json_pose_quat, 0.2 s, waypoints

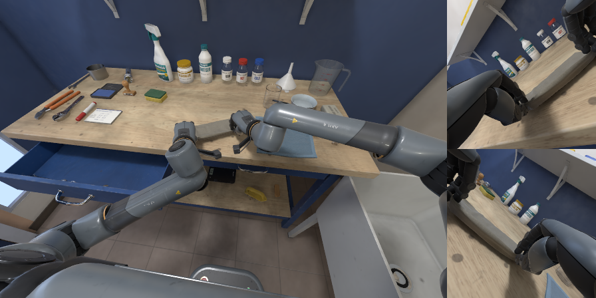R 611 31 188, 43 20 -88, 75 46 47, 0, tips 17 43 122, 24 57 125, 6 55 123, -13 52 121. L 534 193 188, 43 20 -88, -84 -28 -47, 0, tips 18 -44 121, 25 -59 124, 6 -57 124, -13 -54 121. Camera 127 10 628, 65 9 -76, 14 -99 0
{"right": {"position": [0.611, 0.031, 0.188], "rotation": [0.140, 0.482, 0.842, 0.200], "gripper": 0.000, "thumb": [0.017, 0.043, 0.122], "index": [0.024, 0.057, 0.125], "middle": [0.006, 0.055, 0.123], "ring": [-0.013, 0.052, 0.121]}, "left": {"position": [0.534, 0.193, 0.188], "rotation": [0.211, -0.792, 0.560, -0.122], "gripper": 0.000, "thumb": [0.018, -0.044, 0.121], "index": [0.025, -0.059, 0.124], "middle": [0.006, -0.057, 0.124], "ring": [-0.013, -0.054, 0.121]}}

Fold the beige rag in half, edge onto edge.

{"right": {"position": [0.612, 0.032, 0.187], "rotation": [0.140, 0.482, 0.842, 0.199], "thumb": [0.018, 0.050, 0.120], "index": [0.023, 0.050, 0.122], "middle": [0.006, 0.054, 0.123]}, "left": {"position": [0.535, 0.193, 0.188], "rotation": [0.210, -0.792, 0.561, -0.121], "thumb": [0.019, -0.050, 0.119], "index": [0.025, -0.054, 0.123], "middle": [0.006, -0.055, 0.123]}}
